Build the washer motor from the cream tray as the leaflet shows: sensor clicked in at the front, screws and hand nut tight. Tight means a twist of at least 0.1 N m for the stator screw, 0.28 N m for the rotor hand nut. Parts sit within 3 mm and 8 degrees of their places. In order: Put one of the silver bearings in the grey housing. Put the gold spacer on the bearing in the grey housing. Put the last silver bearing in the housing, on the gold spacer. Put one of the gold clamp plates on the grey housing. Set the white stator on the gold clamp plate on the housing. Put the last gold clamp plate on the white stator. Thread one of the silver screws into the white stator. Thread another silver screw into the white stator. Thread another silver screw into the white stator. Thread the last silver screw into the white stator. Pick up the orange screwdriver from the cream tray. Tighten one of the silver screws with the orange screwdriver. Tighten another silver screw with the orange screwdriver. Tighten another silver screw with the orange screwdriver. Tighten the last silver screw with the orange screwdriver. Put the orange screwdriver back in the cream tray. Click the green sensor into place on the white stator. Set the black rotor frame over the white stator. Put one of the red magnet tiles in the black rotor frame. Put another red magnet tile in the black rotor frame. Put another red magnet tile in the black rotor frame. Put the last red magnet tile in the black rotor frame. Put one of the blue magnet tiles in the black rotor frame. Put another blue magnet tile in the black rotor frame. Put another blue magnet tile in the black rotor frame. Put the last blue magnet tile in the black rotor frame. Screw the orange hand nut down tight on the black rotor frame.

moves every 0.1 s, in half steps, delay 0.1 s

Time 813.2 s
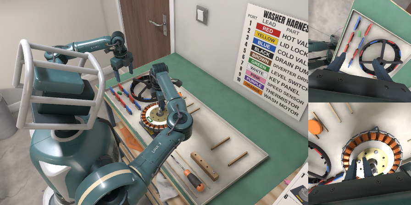C542 R497697455500600500536500407019e512649383 L450684504500600500568500573080e376639491

R500500500503388499500
R500500500500388500500
R500500500500386500500
R499500502500394500500
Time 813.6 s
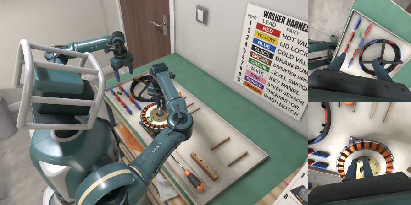C542 R497697455500600500593500463019e512649382 L450684504500600500568500573080e376639491

R500500500501432498500
hold
hold
hold
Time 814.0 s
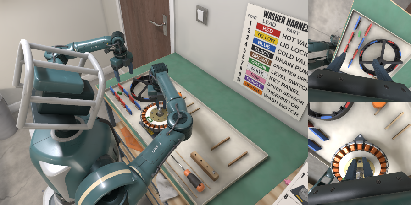C542 R497697455501600500600499503019e512649383 L450684504500600500568500573080e376639491

R500500500500500500482
hold
hold
hold
hold
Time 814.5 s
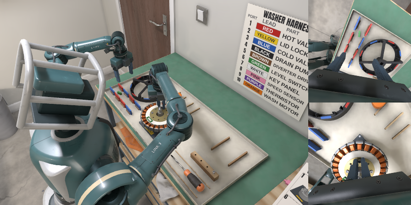C542 R497697455501600500600499503010e512649383 L450684504500600500568500573080e376639491

hold
R500500500499524502500
R499500502499568502500
R499500502499600502500
R499500502500612500500
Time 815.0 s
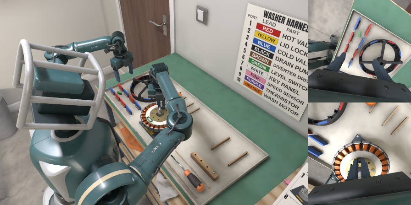C542 R497697456500600500598500481010e512649383 L450684504500600500568500573080e376639491

R501500503498614499500
R501500503499612502500e498508504
R502500501499612502500
R502500501500612500500
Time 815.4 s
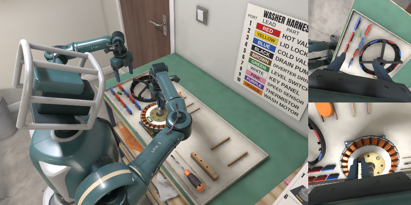C542 R497698456500600499552500415010e512649383 L450684504500600500568500573080e376639491

R504500502498614499500
R504500502498612499500
R504500500498612499500
R504500500498612499500
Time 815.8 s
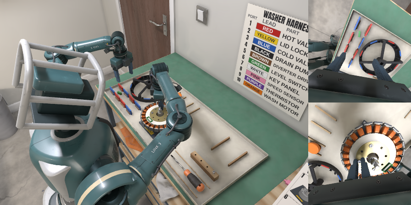C542 R497698456499600500473499404010e512649383 L450684504500600500568500573080e376639491

R504500500497612501500
R504500500497614501500
R503500497498614499500
R503500497498612499500
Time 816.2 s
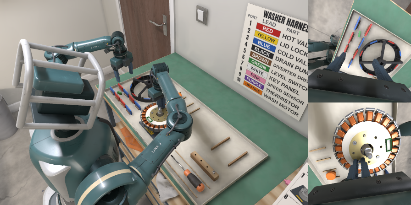C542 R497698456499600500411499455010e512649383 L450684504500600500568500573080e376639491

R503500497497612501500
R503500497497612501500
R502500496497614501500
R502500496497614501500e501504498
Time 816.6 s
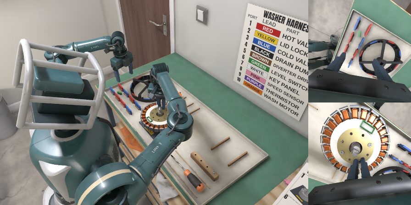C542 R497698456499600501406499534010e512649382 L450684504500600500568500573080e376639491

R502500496497614501500 Le500500500
R502500496497614501500e501506503
R500500496497612501500 Le500494500
R500500496497612501500e499504502
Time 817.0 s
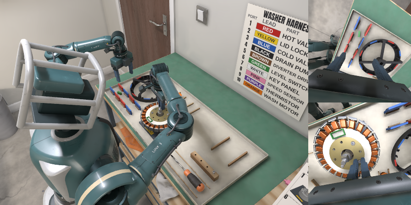C542 R497698456500600501462499593010e513649382 L450683504500600500568500573080e376638491

R499500497497614503500
R499500497498614504500
R499500497497614501500
R498502499497614501500
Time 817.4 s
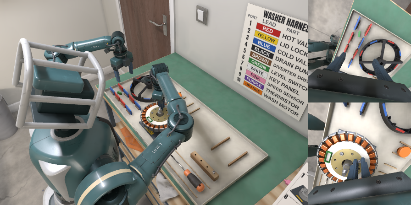C542 R497698456500600501542499591010e513650382 L450684504500600500568500573080e376638491

R498502499497588501500
R498500499499544502500
hold
hold
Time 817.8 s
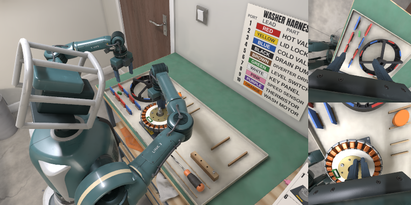C542 R497698456500600500587500550010e512650382 L450684504500600500568500573080e376638491

hold
R498500499500498500510
R498500499500498500508
hold
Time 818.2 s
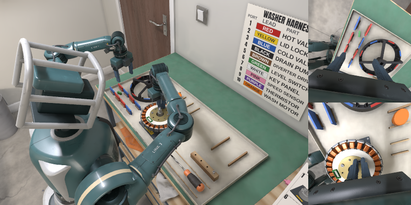C542 R497698455500600500587500550015e512650382 L450684504500600500568500573080e376638491

hold
R502500501500476500500
R502500501500432500500
R500500500500400500500
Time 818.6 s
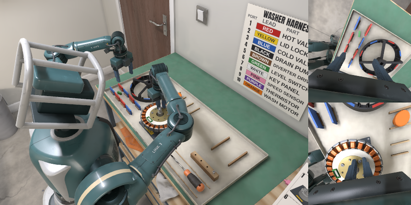C542 R497698455500600500583500556018e512650382 L450684504500600500568500573080e376638491

R500500500502390501500
R499500502502388501500
R499500502502388501500
R500500500501386498500
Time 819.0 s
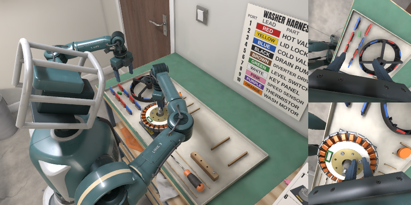C542 R497698456499600500521500598018e512650382 L450684504500600500568500573080e376638491

R500500500503386499500
R500500500503388499500
R500500500502388501500
R500500500500388500500
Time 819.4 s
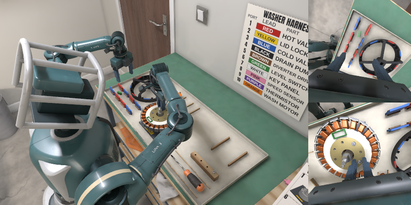C542 R497698456499600500442500581018e512649383 L450684504500600500568500573080e376638491

R500500500501386498500
R500500500503386499500
R500500500502388501500
R500500500502388501500
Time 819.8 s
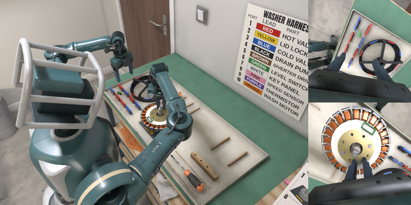C542 R497698456500600500401500511018e512649383 L450684504500600500568500573080e376638491

R500500500503388499500
R500500500503388499500
R500500500500388500500
R500500500500386500500
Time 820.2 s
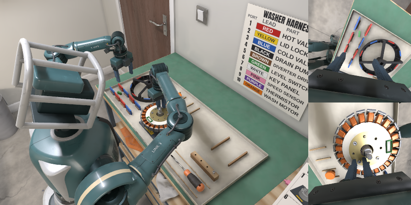C542 R497698456500600500424500435018e512649383 L450684504500600500568500573080e376638491

R500500500502388501500
R500500500502388501500
R500500500503388499500
R500500500503386499500
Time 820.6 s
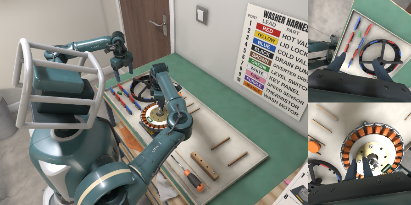C542 R497698455500600500496500400018e512649383 L450684504500600500568500573080e376638491

R500498500500386500500
R500498500500386500500
R500500500502388501500
R502500501503388499500
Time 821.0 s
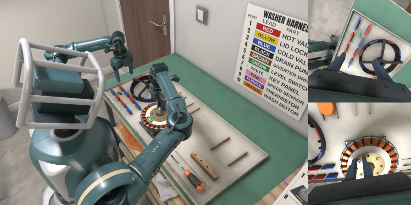C542 R497697456500600500571500430018e512649383 L450684504500600500568500573080e376638491

R500500500503388499500
R500500500500412500500
R500500500500456500500
hold
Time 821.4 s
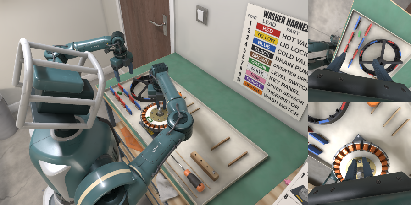C542 R497697455500600500600500499018e512649383 L450684504500600500568500573080e376638491

hold
hold
R500500500500500500482
hold
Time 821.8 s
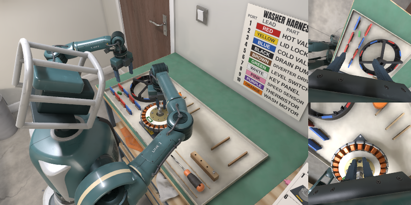C542 R497697456500600500600500504018e512649383 L450684504500600500568500573080e376638491

hold
hold
R500500500500526500500
R500500500498570499500e498508499
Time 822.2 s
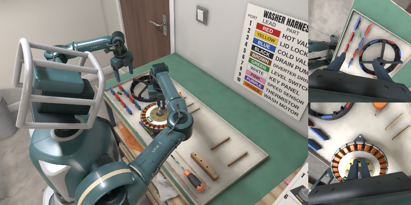C542 R497697456500600500600500503010e512649382 L450684504500600500568500573080e376638491

R500500500498602499500
R500500500499610502500
R500500500500612500500
R500500500498614499500
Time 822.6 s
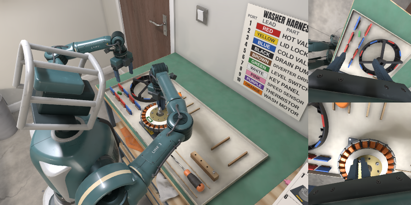C542 R497697456500600500577500436010e512650383 L450684504500600500568500573080e376639491

R502500501498614499500
R502500501500612500500
R502500501500612500500
R502500501500612500500
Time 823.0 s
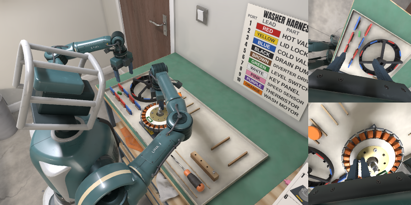C542 R497698456500600500505500400010e512649383 L450684504500600500568500573080e376639491

R503500499498614499500
R503500499497612501500
R503500499497614501500
R503500499498614499500
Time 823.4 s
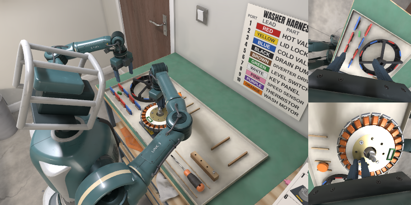C542 R497698456500600500430500429010e512649383 L450684504500600500568500573080e376639491

R503500499498614499500e499508502
R502500496498612499500
R502500496498612499500
R502500496498612499500
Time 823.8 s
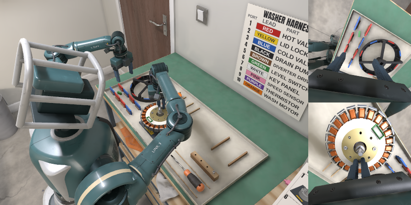C542 R497698456500600500400500504010e512650383 L450684504500600500568500573080e376638491

R502500496498612499500
R502500496497614501500
R500500496497612501500
R499500497497612501500
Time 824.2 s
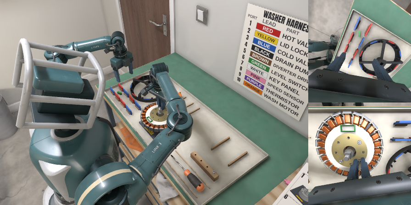C542 R497698456500600500436500577010e512650383 L450684504500600500568500573080e376638491

R499500497497612501500
R499500497497612501500
R499500497497612501500
R499500497497614501500
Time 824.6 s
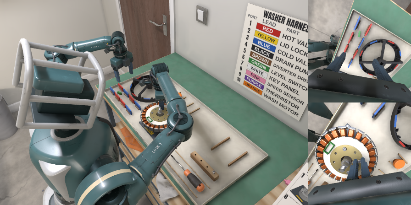C542 R497698456500600500513500599010e512650383 L450684504500600500568500573080e376638491

R499500497497614501500
R498500499497612501500
R498500499497586501500
R498500499497544501500
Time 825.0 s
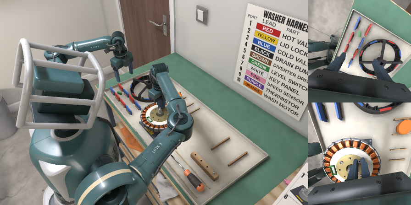C542 R497698456500600500581500559010e512650382 L450684504500600500568500573080e376638491

hold
hold
R498500499500500500510
R498500499500500500509
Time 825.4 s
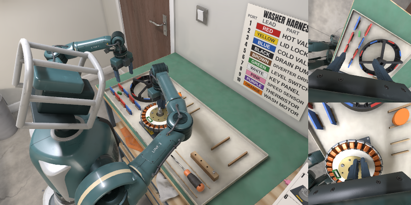C542 R497698456500600500587500550011e512649383 L450684504500600500568500573080e376638491

hold
hold
R500500500499492502500
R500500500500454500500
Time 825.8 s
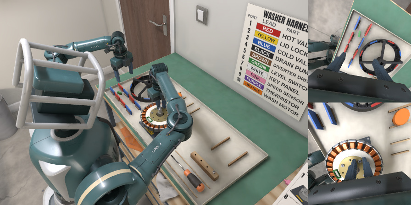C542 R497698455500600500587500550019e512649383 L450684504500600500568500573080e376638491

R500500500502412501500
R500500500502392501500
R500500500502388501500
R499500502503388499500
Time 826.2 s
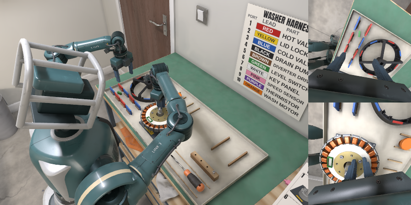C542 R497698455499600500541501591019e512649383 L450684504500600500568500573080e376638491

R499500502503388499500
R500500500503388499500
R500500500503386499500
R500500500503388499500
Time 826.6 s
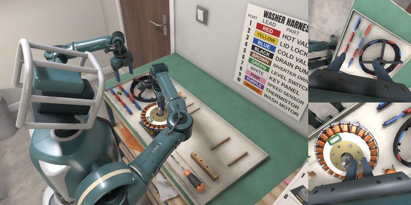C542 R497698456500600500460500592019e512649383 L450684504500600500568500573080e376638491

R500500500500388500500
R500500500500388500500
R500500500503388499500
R500500500503386499500
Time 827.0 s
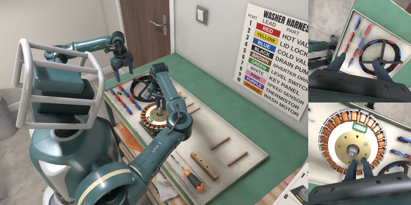C542 R496698456500600500406500533019e512649383 L450684504500600500568500573080e376638491

R501500498502388501500
R500500500502388501500
R500500500502388501500
R500500500503388499500
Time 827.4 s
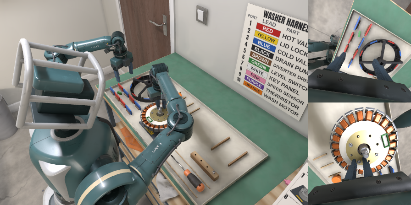C542 R497698455499600500412499453019e512649382 L450684504500600500568500573080e376638491

R500500500503388499500
R502500501501388498500
R500500500500388500500
R500500500500388500500
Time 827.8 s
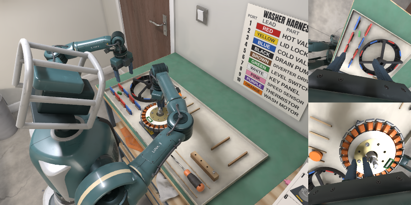C542 R497698455500600500475500403019e512649382 L450684504500600500568500573080e376638491

R500498500502386501500
R500498500503386499500
R500500500503388499500
R500500500503388499500
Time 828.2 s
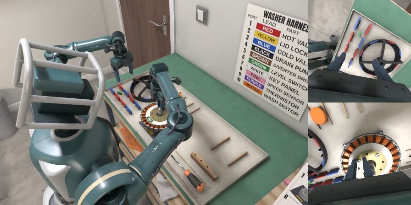C542 R497697455500600500555500416019e512649382 L450684504500600500568500573080e376638491

R500500500500388500500
R500500500500388500500
R500500500502396501500
R500500500502432501500
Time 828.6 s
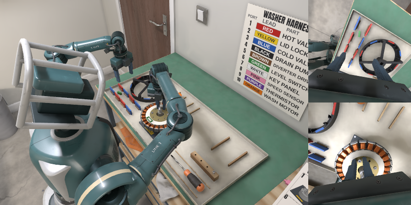C542 R497697455499600500598500483019e512649383 L450684504500600500568500573080e376638491

hold
hold
hold
R500500500500500500482
hold
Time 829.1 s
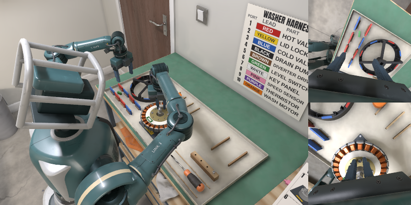C542 R497697455499600500600501503019e512649382 L450684504500600500568500573080e376638491

hold
hold
R497500501500524500500
R497500501500568500500e499508502
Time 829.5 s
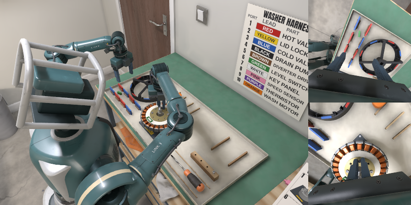C542 R497697455499600500600501503010e512649382 L450684504500600500568500573080e376638491

R497500501500602500500
R497500501500612500500
R499500502500612500500
R499500502499612502500
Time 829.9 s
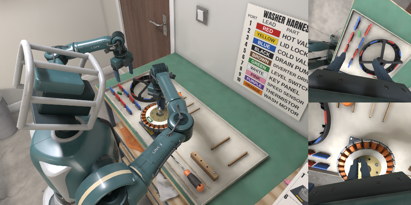C542 R497698455500600501582501443010e512650382 L450684504500600500568500573080e376639491

R499500502499612502500
R499500502500612500500
R501500503498614499500
R501500503498614499500
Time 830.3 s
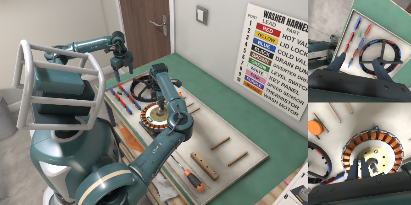C542 R497698456500600501514501401010e512649382 L450684504500600500568500573080e376639491

R502500501500614500500
R502500501500612500500
R502500501500612500500
R502500501500612500500e499506502
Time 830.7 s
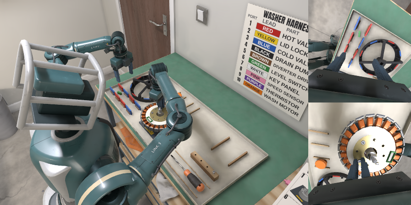C542 R497698456501600500436501423010e512649383 L450684504500600500568500573080e376639491

R503500499500612500500
R503500499500612500500
R503500499500612500500
R501500498499614502500
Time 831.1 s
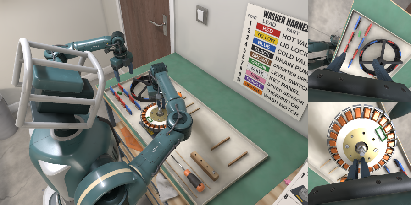C542 R497698456501600500400502494010e512650383 L450684504500600500568500573080e376638491

R502500496499612502500
R502500496497612501500
R502500496497612501500
R500500496498614499500
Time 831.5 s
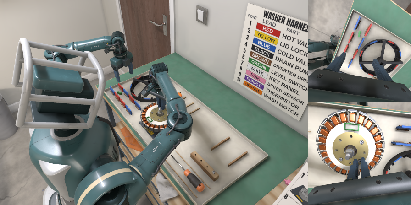C542 R497698456501600500428501569010e512650383 L450684504500600500568500573080e376638491

R499500497498612499500
R499500497497612501500
R499500497497612501500
R499500497497612501500
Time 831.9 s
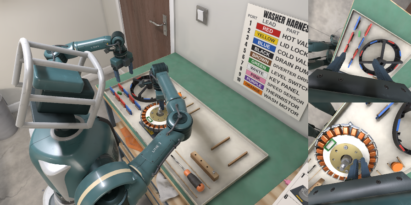C542 R497698456500600499503501600010e512649383 L450684504500600500568500573080e376638491

R497500497499612502500
R496500498499614502500e501508498
R496500498499590502500
R498500499499546502500
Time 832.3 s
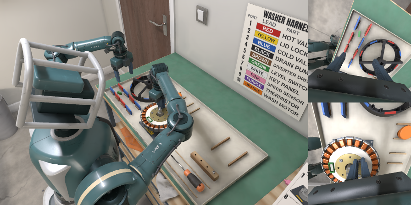C542 R497698456500600500575500566010e512650383 L450684504500600500568500573080e376639491

hold
hold
hold
R498500499499500502511
